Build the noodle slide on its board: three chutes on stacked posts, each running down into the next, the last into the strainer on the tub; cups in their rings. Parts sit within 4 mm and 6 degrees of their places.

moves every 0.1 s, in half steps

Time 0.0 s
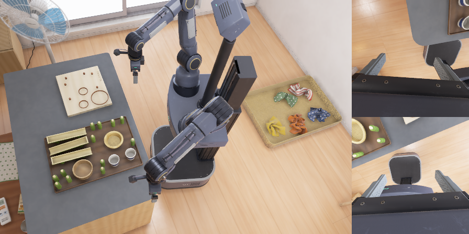C560 R482810484500600500491500600110e537729535 L509815335500600500491500600110e565730384

R502498502 L502498502
B500500502
B500500508
B500500517
B500500526
B500500534
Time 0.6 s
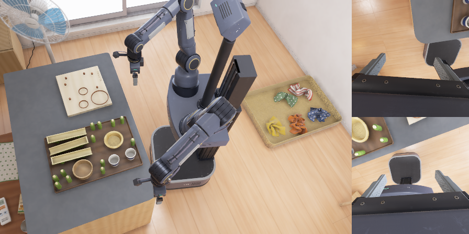C560 R481809480500600500486500599110e533729534 L515815333500600500487500599110e568730384

B501499542
B501499551
R502500502 B500500558
B500500563
B501499569
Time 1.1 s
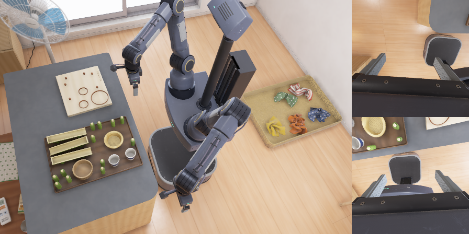C560 R480810462500600500468500595110e521729525 L541815324500600500468500595110e584730385

B501499575
B501499579
B501500580
B501500582
B500500586
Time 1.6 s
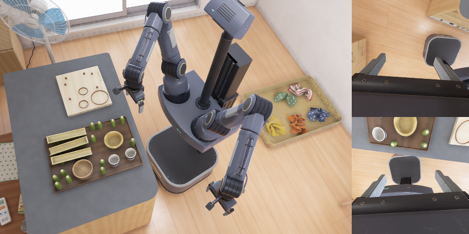C560 R484810436500600500442500581110e506729507 L583815321500600500442500582110e606730391

B500499583
B501499584
B501499582
B501499582
B500500577
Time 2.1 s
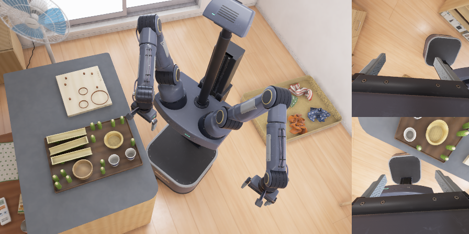C560 R497810410500600500420500560110e496729486 L626815330500600500420500561110e627730404

B500500574
B501499569
B501499561
B500500555
B500500548
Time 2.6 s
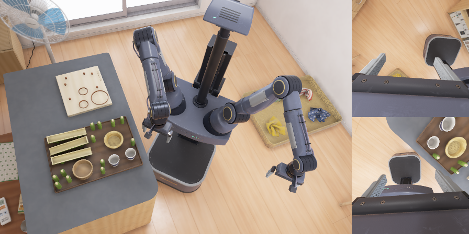C560 R513810394500600500408500539110e494729466 L657815347500600500408500539110e640730419

B501500540
B501499533
B500499524
B500500516
hold
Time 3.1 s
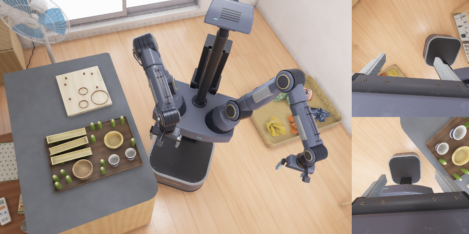C560 R521810388500600500404500529110e494729458 L669815357500600500404500529110e645730427

hold
hold
hold
hold
R476510499
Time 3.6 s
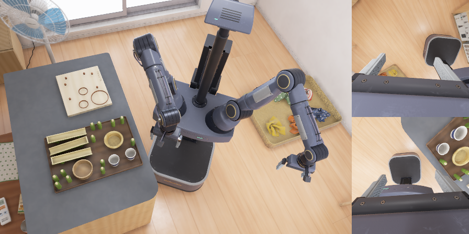C560 R521810387500600500404500528110e494729457 L670815357500600500404500529110e645730427

R448524496
R422536493
R408544489
R402548489
R398548488
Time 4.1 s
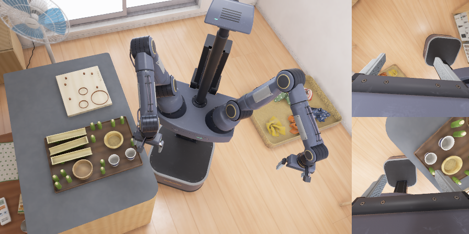C560 R502819385500600501404500529110e491730456 L669815357500600500404500529110e645730427

R396550488
R398548488
R398548488
R396550488
R398548488
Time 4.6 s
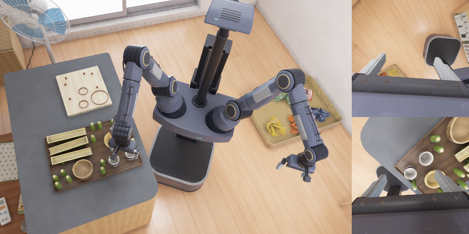C560 R472834381500600501404500529110e486734447 L669815357500600500404500529110e645730427

R398548486
R396550488
R400548486
R396548486
R398548486
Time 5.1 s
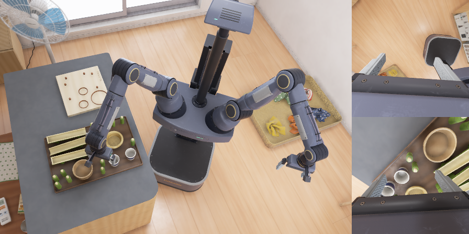C560 R445847377500600501404500529110e475744436 L669815357500600500404500529110e645730427

R400548488
R402548489
R416548491
R432548492
R456546494
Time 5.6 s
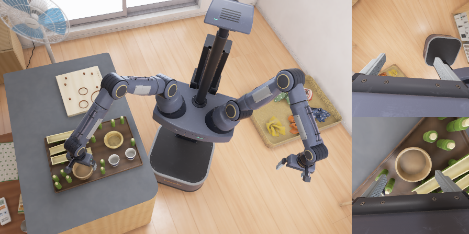C560 R423860374501600501404500529110e464759427 L669814357500600500404500529110e645730427

R478542497
R494526498
hold
hold
hold
hold
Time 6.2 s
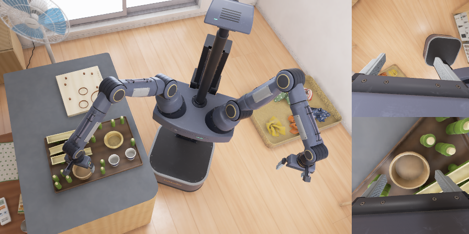C560 R421865374500600500404500529110e461764425 L669814357500600500404500529110e645730427

R502498502
R502496502
R502496502
hold
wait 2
R502518502
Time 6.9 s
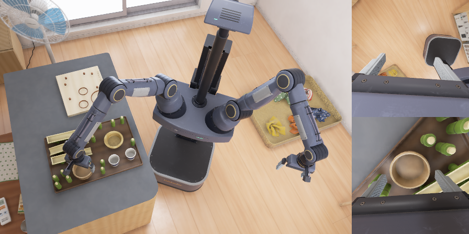C560 R421865374500600500404500529110e462763425 L669814357500600500404500529110e645730427

R502536500498500500500
R502542500
R502532502500500500460
R502520502500500500460
R500510502500500500460
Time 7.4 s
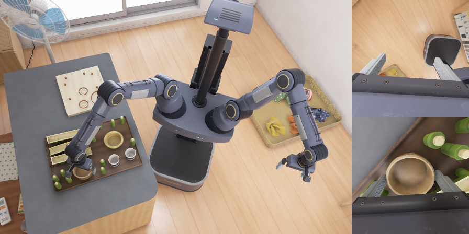C560 R422874374500600500404500529101e460768423 L669814357500600500404500529110e645730427

R500502500500500500460
R500500500500500500490
R500500502500500500490
R500500502500500500490
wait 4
R502474504
R502446506
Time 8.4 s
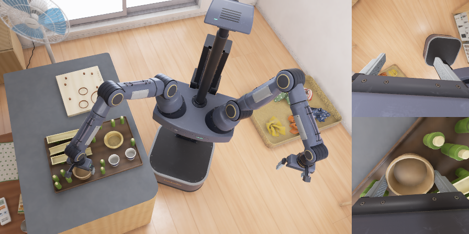C560 R421873374500600500404500529099e460767424 L669815357500600500404500529110e645730427

R502416514498504502500
R503404528498510500500
R504408552500518500500
R505422574502526500500
R507448592500532498500
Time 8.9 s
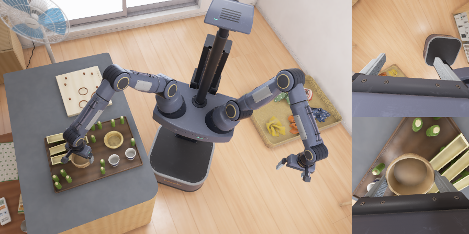C560 R422851384499600500408499540099e466751435 L669814358500600500404500529110e645730427

R506470604500536498500
R506492612500538500500
R508506612500538500500
R508512612500538498500
R508514610502538498500
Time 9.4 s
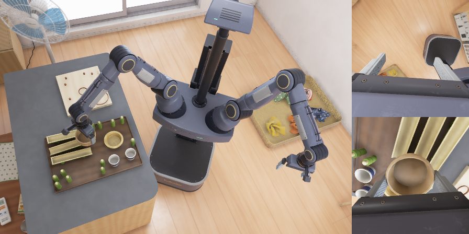C560 R424849412500600499427501569099e472741451 L669814358500600500404500529110e645730427

R508514610502538500500
R508514608500536500500
R508514612500538500500
R508516612500538500500
R508516612500538500500
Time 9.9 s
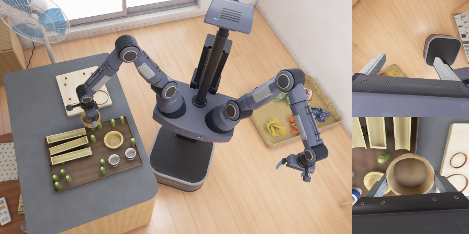C560 R426853441500600499455500589099e476737461 L669814357500600500404500529110e645730427

R508514614500538500500
R506514610502538500500
R508514610502538500500
R508514608500536500500
R508516610500536500500
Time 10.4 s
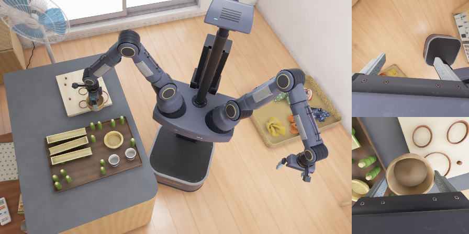C560 R428857470500600500488500599099e476736467 L669814358500600500404500529110e645730427

R507522596500532500500
R505528580500526500500
R502536550500518500500
R501538524
R502524508502502500500
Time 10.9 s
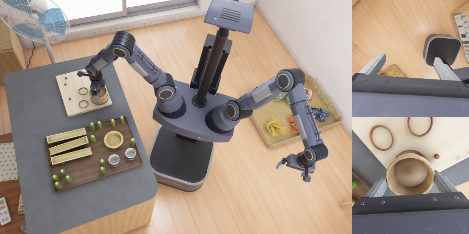C560 R429865487500600499508501600099e469741469 L669814358500600500404500529110e645730427

R502508502
hold
hold
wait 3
R498498500
hold
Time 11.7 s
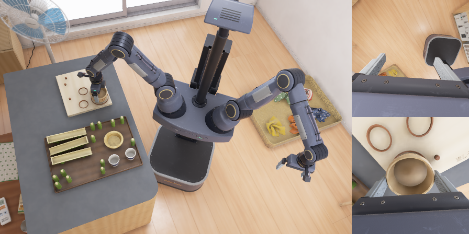C560 R429866487500600500509500600099e468742469 L669814358500600500404500529110e645730427

hold
R502500502
hold
R502502500
R502506500
R504508500
R504510500
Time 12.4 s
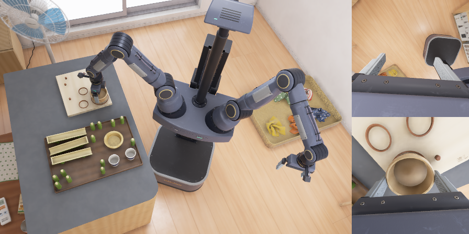C560 R429868487500600500508500600099e467743469 L669814358500600500404500529110e645730427

R502510500
R500510500
R500510500
R500510502
R502506502
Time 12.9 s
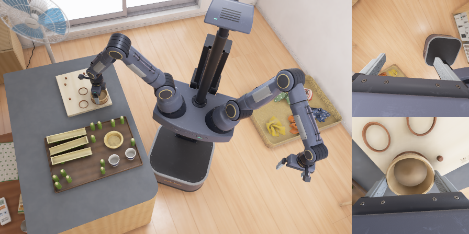C560 R429870487500600500508500600099e465744469 L669814358500600500404500529110e645730427

hold
hold
R500500502
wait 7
R500500500500500500511
hold
hold
hold
hold
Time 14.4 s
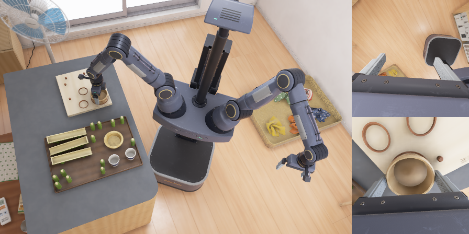C560 R429871487500600500508500600110e465744469 L669814358500600500404500529110e645730427

hold
R502494502
R502474502
R502450498
R506428488
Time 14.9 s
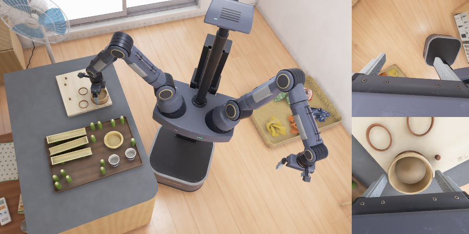C560 R429867487500600500508500600110e469741469 L669814358500600500404500529110e645730427

R513420472500498500500
R524442443500494500500
R535472417500492500500
R537496403500492500500
R537506401498492498500
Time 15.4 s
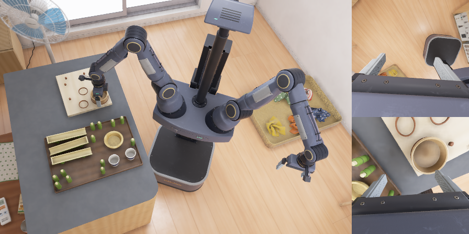C560 R435853473499600500504500600110e483733470 L669814358500600500404500529110e645730427

R540510397498490498500
R539508401500490500500
R539508401500490500500
R539508403498492500500
R540508399498492500500
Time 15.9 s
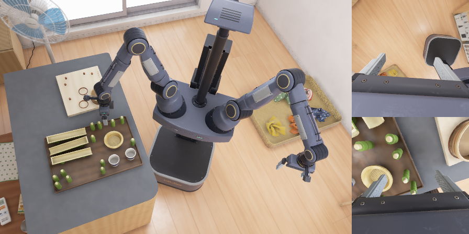C560 R446856444500600500495500600110e483732466 L669814358500600500404500529110e645730427

R540508399498490500500
R537508403500490500500
R535512413500492500500
R526528435498494500500
R517542459
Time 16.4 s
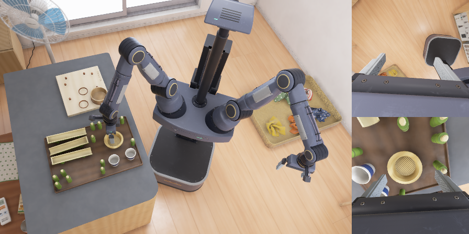C560 R455860420499600500487500599110e480735454 L669815357500600500404500529110e645730427

R509548480
R502540496
R500522502
hold
R500500502
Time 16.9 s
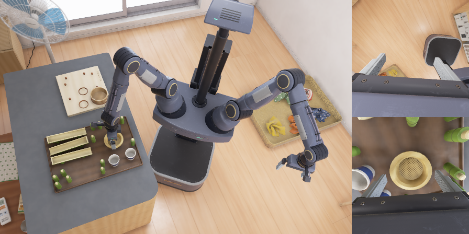C560 R456868417500600499487501599110e476739446 L669814357500600500404500529110e645730427

hold
R500502502
R500512502
R500522504500498500500
R500524504
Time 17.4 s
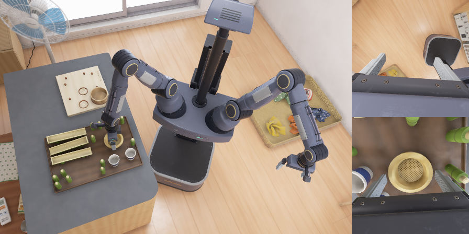C560 R456872417500600500486500599110e475741444 L669815357500600500404500529110e645730427

R500518502500500500460
R502512502500500500460
R500506502500500500460
R500504502
R500500502500500500460
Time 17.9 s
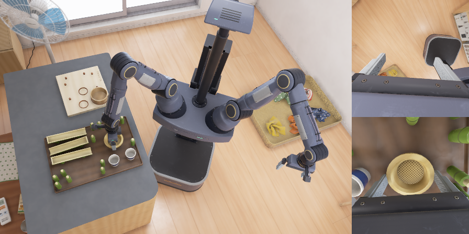C560 R456874417500600500486500599102e473743442 L669815357500600500404500529110e645730427

R500500500500500500490
R500502500500500500490
R500502502500500500490
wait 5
R500476504
R500448506
R495420518
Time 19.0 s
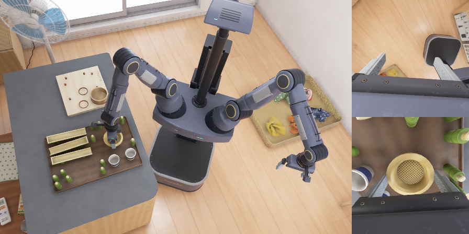C560 R456867418500600500486500599102e476740446 L669814357500600500404500529110e645730427

R489410534500502500500
R480418555
R473436575500502498500
R467462593500504498500
R462484603502504500500
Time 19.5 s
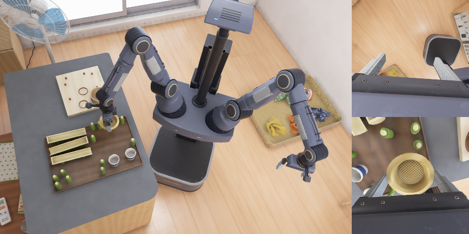C560 R449851436500600499489501599102e486731467 L669814358500600500404500529110e645730427

R462502605502504500500
R462508603500504500500
R460510605500504502500
R460510607502504502500
R462512603502504500500
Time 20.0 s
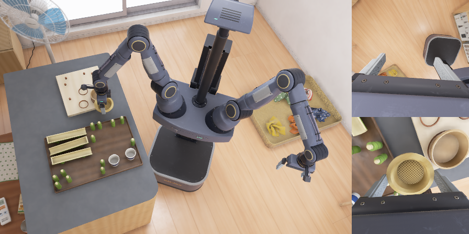C560 R439853463500600500492500600102e486731470 L669814358500600500404500529110e645730427

R462512603500504500500
R462510601
R467510595500502500500
R478518567502502500500
R487526542
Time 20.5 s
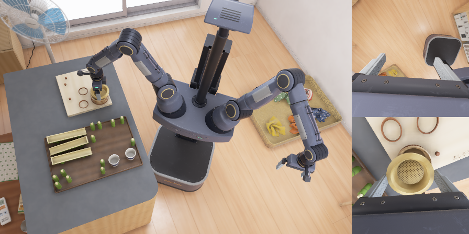C560 R431856485501600499495501600102e477736469 L669814358500600500404500529110e645730427

R493518516
R498506506
hold
R502498500
hold
hold
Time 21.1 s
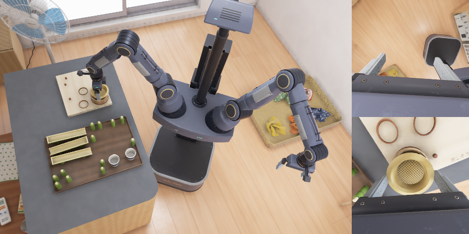C560 R431859487500600500495500600102e474738468 L669814358500600500404500529110e645730427

R498500500
R494502500
R492504502
R494506502
R498508500
